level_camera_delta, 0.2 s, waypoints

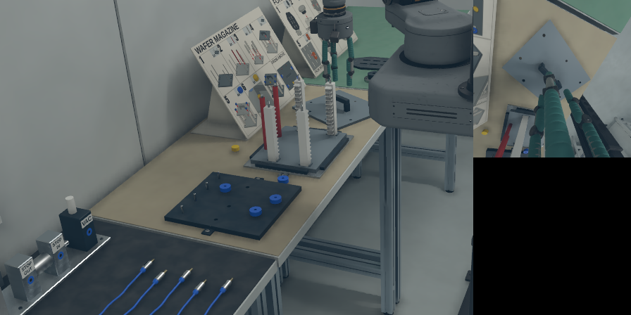R 220 755 1951, 0 100 -1, 82 1 57, 55. Base. Camera 841, -5 45 89, 99 10 0

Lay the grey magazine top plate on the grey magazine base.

R505523507502504500500
